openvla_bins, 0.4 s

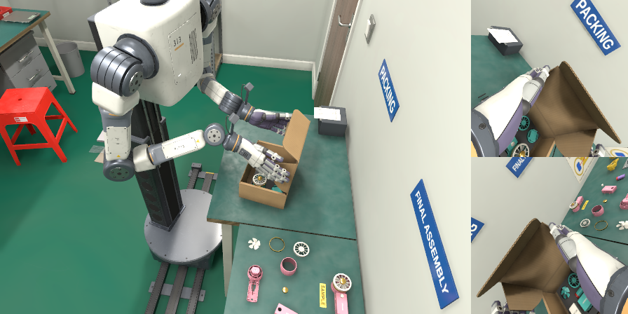R 145 -22 1050, 87 -14 47, 36 83 -43, 30, tips 56 104 75, 27 143 97, 4 153 102, -18 145 97, -39 122 86. L 167 -72 1093, 49 78 -40, -81 22 -55, 29, tips 56 -104 74, 27 -144 97, 4 -153 102, -17 -145 97, -39 -122 86. Base. Camera 965, 1 -68 -73

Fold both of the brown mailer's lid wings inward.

120 159 95 124 124 122 80 128 128 128 128 128 128 128 128 128 128 128 128 128 128 128 147 96 155 130 134 132 78 128 128 128 128 128 128 128 128 128 128 128 128 127 127 127 128 128 128
